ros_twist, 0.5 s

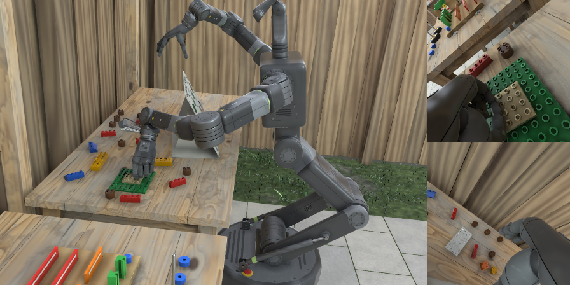R 496 -149 355, 1 0 -100, 100 1 1, 96, tips 15 -12 123, 21 106 124, 4 106 125, -13 107 122, -28 104 102. L 503 372 9, 1 0 -100, 2 -100 0, 0, tips 17 -40 104, 20 -52 105, 7 -44 68, -10 -42 60, -21 -40 55. Base. Camera 136 1692 724, 8 -92 -38, -99 -11 6

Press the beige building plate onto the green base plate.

right_twist: {linear: {x: 0.001, y: 0.001, z: -0.001}, angular: {x: 0.00, y: 0.00, z: 0.00}}
right_gripper: {position: 0.096}
right_thumb: {thumb_x: 0.000, thumb_y: 0.000, thumb_z: 0.000}
right_index: {index_x: 0.000, index_y: 0.000, index_z: 0.000}
right_middle: {middle_x: 0.000, middle_y: 0.000, middle_z: 0.000}
right_ring: {ring_x: 0.000, ring_y: 0.000, ring_z: 0.000}
right_little: {little_x: 0.000, little_y: 0.000, little_z: 0.000}
left_twist: {linear: {x: 0.003, y: 0.001, z: 0.035}, angular: {x: 0.00, y: 0.00, z: 0.00}}
left_gripper: {position: 0.000}
left_thumb: {thumb_x: 0.002, thumb_y: -0.010, thumb_z: -0.004}
left_index: {index_x: 0.001, index_y: 0.010, index_z: -0.004}
left_middle: {middle_x: 0.000, middle_y: 0.000, middle_z: -0.010}
left_ring: {ring_x: 0.000, ring_y: -0.002, ring_z: -0.006}
left_little: {little_x: 0.000, little_y: -0.004, little_z: -0.007}
cmd_vel: {linear: {x: 0.000, y: 0.000}, angular: {z: 0.000}}
